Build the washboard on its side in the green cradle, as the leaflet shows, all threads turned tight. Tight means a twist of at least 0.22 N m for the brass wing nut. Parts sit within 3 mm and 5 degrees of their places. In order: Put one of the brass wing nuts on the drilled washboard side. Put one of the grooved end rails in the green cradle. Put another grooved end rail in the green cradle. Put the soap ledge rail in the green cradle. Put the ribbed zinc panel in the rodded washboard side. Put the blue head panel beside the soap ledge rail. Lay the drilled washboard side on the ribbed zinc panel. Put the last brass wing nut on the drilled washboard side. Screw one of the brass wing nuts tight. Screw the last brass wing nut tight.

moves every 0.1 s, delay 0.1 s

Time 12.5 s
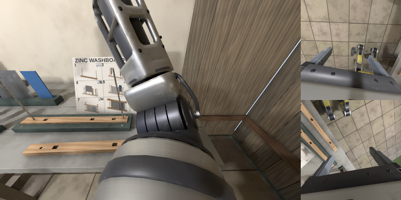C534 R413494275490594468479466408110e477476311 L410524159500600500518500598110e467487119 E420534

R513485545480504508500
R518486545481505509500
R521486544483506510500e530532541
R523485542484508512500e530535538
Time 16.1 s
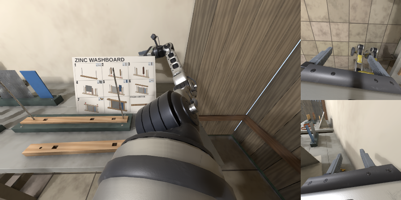C534 R478538429411524539533475591055e539556345 L410524159500600500518500598110e467487119 E420534

R495548483480498495500e507506495
R496536485484498496500e505504496
R498524490489499497500
R499511495495499498500
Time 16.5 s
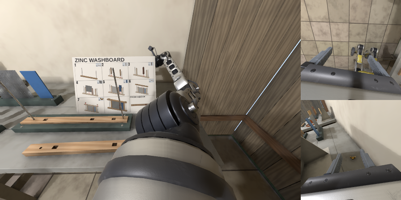C534 R476556423413539529530498595055e542559342 L410524159500600500518500598110e467487119 E420534

R500504498
hold
hold
hold
Re504494500
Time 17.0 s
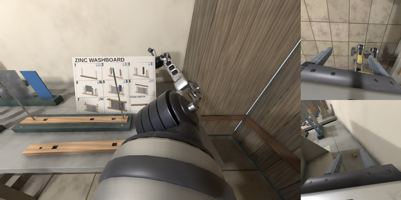C534 R476558422413541527529500596055e543560342 L410524159500600500518500598110e467487119 E420534

Re509488499
Re511484499
Re510484499
Re509484499
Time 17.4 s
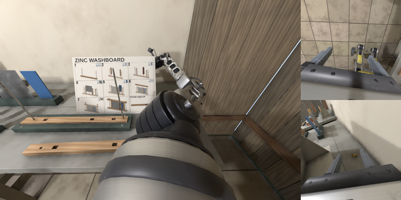C534 R476558422413541527529500596055e547554341 L410524159500600500518500598110e467487119 E420534

Re508484499
Re508483498
Re507483498
Re505482500
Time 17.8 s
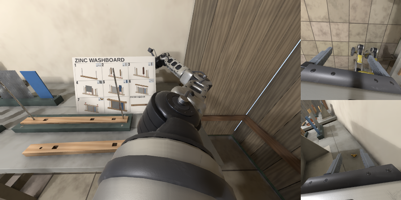C534 R476558422413541527530500596055e549548341 L410524159500600500518500598110e467487119 E420534

hold
hold
hold
hold
R500503500 L500503500
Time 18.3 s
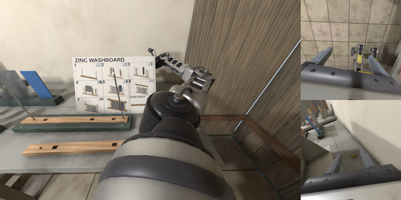C534 R476558422413541527529500596055e551544341 L410524159500600500518500598110e467487119 E420534

R500509500e500508500 L500510500e500509500
R500517500e500517500 L500518500e500518500
R500524500e500522500 L500524500e500523499
R500525500e500522500 L500524500e500522499
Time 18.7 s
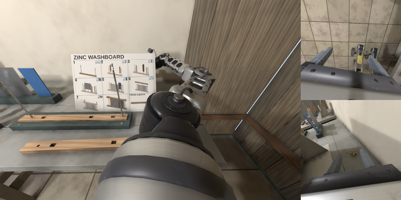C534 R476559422413541527529500596055e551544341 L410525159500600500518500598110e467487118 E420534

R500523500e500521500 L500523500e500522499
R500521500e500521500 L500521500e500521500
R500520500e500521500 L500520500e500521500
R500521500e500521500 L500520500e500521500
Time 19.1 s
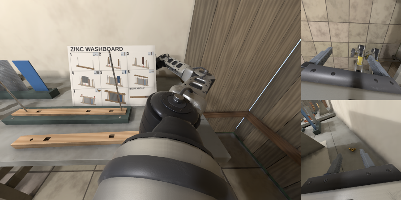C534 R476560422413541527529500596055e551543341 L410526159500600500518500598110e467487118 E420534

R500518500e500520500 L500518500e500520501
R500511500e500515501 L500511500e500515502
R500503500
hold
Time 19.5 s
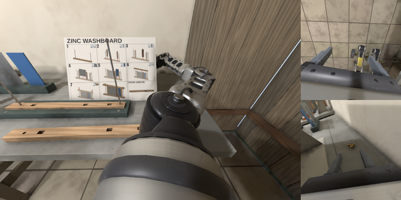C534 R476558422413541527529500596055e551543341 L410524159500600500518500598110e467487118 E420534

hold
hold
hold
R495502501500502500500
R490504503500503500500
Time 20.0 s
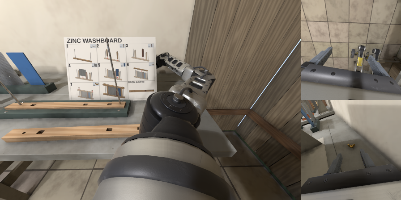C534 R476558422413541527529500596055e551543341 L410524159500600500518500598110e467487118 E420534

R486506504500504500500
R486506504500504500500
R486506504500505500500
R486506503500505500500
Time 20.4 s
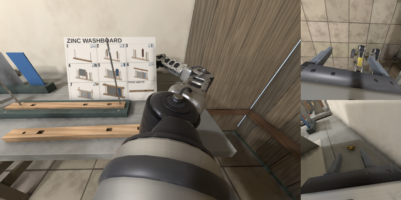C534 R471560424414541532535500594055e550543342 L410524159500600500518500598110e467487118 E420534

R486506503500505500500
R486505504500504500500
R486506504500504500500
R486507505500504500500
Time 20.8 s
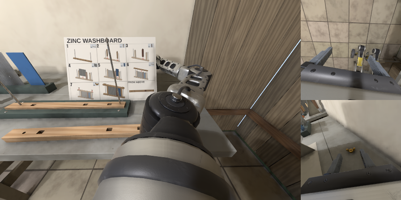C534 R464563426417541538541500591055e547541344 L410524159500600500518500598110e467487118 E420534

R487507505500503500500
R487507505500502500500
R488508505500502500500
R488508505
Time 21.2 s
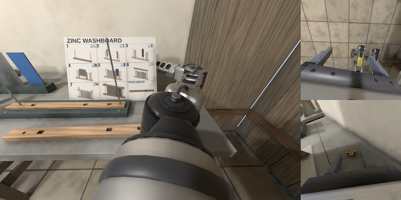C534 R459566427418541541545500589055e544541345 L410524159500600500518500598110e467487118 E420534

R490508505500501500500
R491507505
R495505503
hold
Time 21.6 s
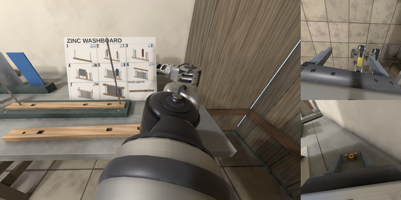C534 R454569430419541542546500589055e540541347 L410524159500600500518500598110e467487118 E420534

hold
R500500500500500500460
R500500500500500500460
R500500500500500500460
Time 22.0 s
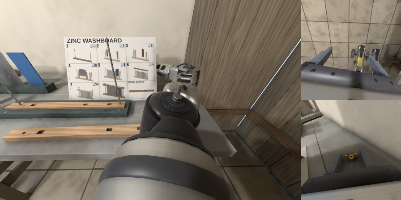C534 R454569430419541542546500589047e540541348 L410524159500600500518500598110e467487118 E420534

R500500500500500500490
R500500500500500500490
R500500500500500500490
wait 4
R503495500
R505490500
R508489499500499500500
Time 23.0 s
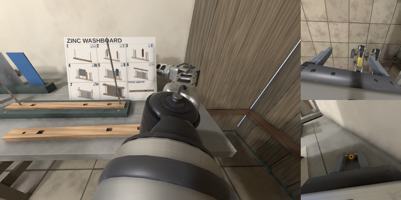C534 R454569430419541542546500589035e540541347 L410524159500600500518500598110e467487118 E420534

R510491498500498500500
R513493497500497500500
R514494496500496500500
R515496496500496500500
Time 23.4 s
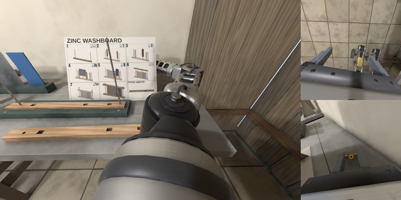C534 R458565429418541540544500590035e543541346 L410524159500600500518500598110e467487118 E420534

R515496496500497500500
R515496496500497500500e507508495
R515496496500496500500e505506497
R515497497500496500500
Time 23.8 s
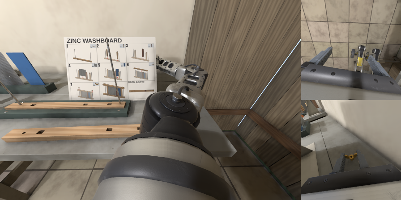C534 R465563427416541536539500592035e546543344 L410524159500600500518500598110e467487118 E420534

R515497496500496500500
R515496496500496501500
R516496496500497500500
R515496496500497500500
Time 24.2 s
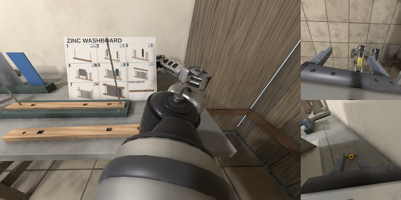C534 R472561425414541530533500594035e549544342 L410524159500600500518500598110e467487118 E420534

R514496496500496500500
R514497496500496500500
R512497497500497500500
R507498498
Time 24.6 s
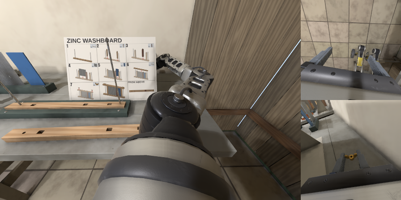C534 R478560424413541526529500596035e550544341 L410524159500600500518500598110e467487118 E420534

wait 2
R500500500
hold
R500498500 L500498500
R500494500e499496500 L500494500e500494500
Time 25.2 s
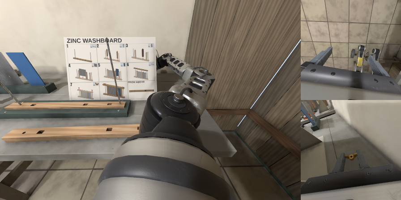C534 R480559423412541525528500596035e551544341 L410524159500600500518500598110e467487118 E420534

R500490500e499491500 L500490500e500489500
R500486500e499486500 L500487500e500485500
R500483500e500483500 L500483500e500482500
R500479500e500479500 L500479500e500479500
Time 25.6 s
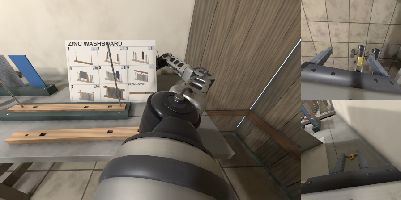C534 R480559423412541525528500596035e550543341 L410524159500600500518500598110e467486119 E420534

R500476500e500477500 L500476500e500477501
R500473500e500476501 L500473500e500476502
R500474500e500477501 L500474500e500477502
R500479500e500479500 L500479500e500479500
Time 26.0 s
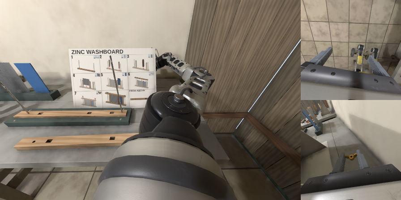C534 R480558423412541525528500596035e550544341 L410523159500600500518500598110e467487119 E420534

R500480500e500479500 L500480500e500479500
R500479500e500479500 L500479500e500479500
R500479500e500480500 L500479500e500479500
R500479500e500480500 L500479500e500479500
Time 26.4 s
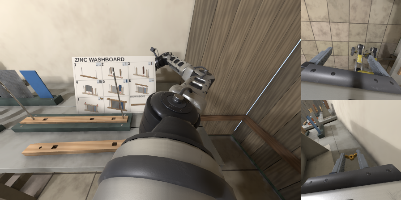C534 R480558423412541525528500596035e550543341 L410522159500600500518500598110e468486119 E420534

R500480500e500479500 L500480500e500480500
R500481500e500480500 L500481500e500481500
R500481500e500481500 L500481500e500481500
R500480500e500481500 L500481500e500480500
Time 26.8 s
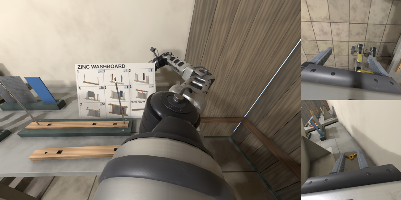C534 R480558423412541525528500596035e550543341 L410522159500600500518500598110e468486119 E420534

R500480500e500480500 L500480500e500480500
R500481500e500480500 L500481500e500480500
R500481500e500480500 L500481500e500480499
R500479500e500479500 L500479500e500479500
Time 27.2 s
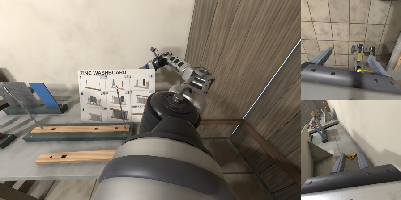C534 R480558423412541525528500596035e550543341 L410522159500600500518500598110e468486119 E420534

R500479500e500479500 L500479500e500479500
R500479500e500479500 L500479500e500479500
R500478500e500479500 L500478500e500479500
R500479500e500480500 L500479500e500480500
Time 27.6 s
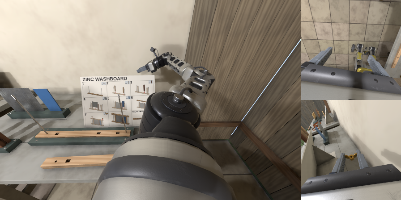C534 R480558423412541525528500596035e550544341 L410523159500600500518500598110e468486119 E420534

R500480500e500480500 L500480500e500480500
R500480500e500480500 L500480500e500480500
R500480500e500480500 L500480500e500480500
R500481500e500480500 L500481500e500480500
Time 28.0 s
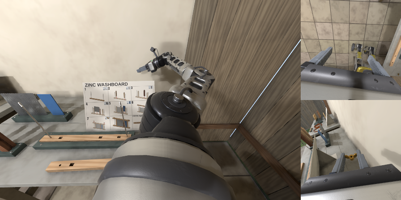C534 R480558423412541525528500596035e550543341 L410522159500600500518500598110e468486119 E420534

R500480500e500480500 L500481500e500480500
R500480500e500480500 L500481500e500480500
R500480500e500480500 L500480500e500480500
R500480500e500480500 L500480500e500480500
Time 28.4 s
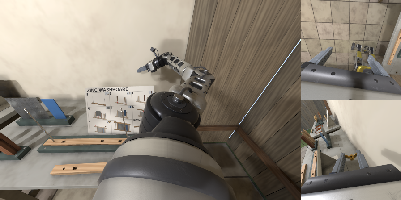C534 R480558423412541525528500596035e550543341 L410523159500600500518500598110e468486119 E420534

R500481500e500481500 L500480500e500480499
R500483500e500481500 L500483500e500481498
R500487500e500483500 L500487500e500483498
R500490500e500488500 L500491500e500488499
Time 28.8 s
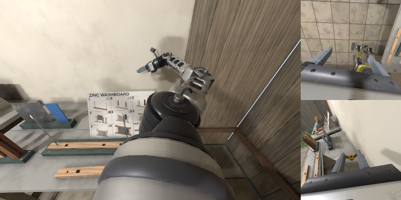C534 R480559423412541525528500596035e550544341 L410523159500600500518500598110e467487119 E420534

R500494500 L500494500e500494500
hold
hold
hold
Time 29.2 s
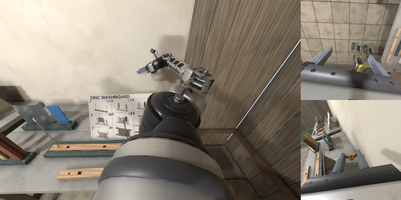C534 R480560423412541525528500596035e550544341 L410524159500600500518500598110e467487119 E420534

R493500493500498500500 L501505496500495500500
R484501485500497500500 L503511491500489500500
R474503475500495500500 L504520484500481500500
R467504467500493500500 L506526479500475500500
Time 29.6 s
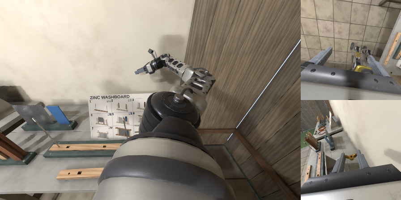C534 R475560419412541523525500597035e551544341 L411527157500600500507500600110e468488117 E420534

R462504462500492500500 L507529477500471500500
R460505461500491500500 L507530477500469500470
R460505461499491500500 L508531476500469500500
R460505461499491500500e494502504 L508532476500469500460
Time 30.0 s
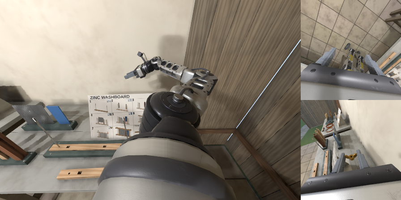C534 R459562403410541512513500599035e553544340 L414540147500600500464500593080e473496110 E420534

R460504460500492500500 L508532476500469500500
R460504461500492500500 L507531476500469500500
R460505461500492500500 L507531476500469500500
R460505461500491500500 L508531476500470500500
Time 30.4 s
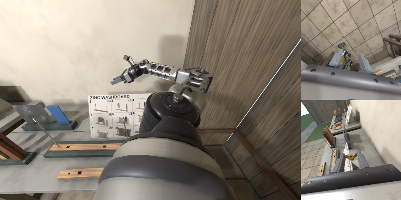C534 R441564386409541501501500600035e550544342 L417554137500600501426499568050e479509102 E420534

R460505461500491500500 L509531476499470499500
R460505461500492500500 L509531476499469499500
R460505461500492501500 L508530477500470500500
R461505461500492500500 L507528478500473500500
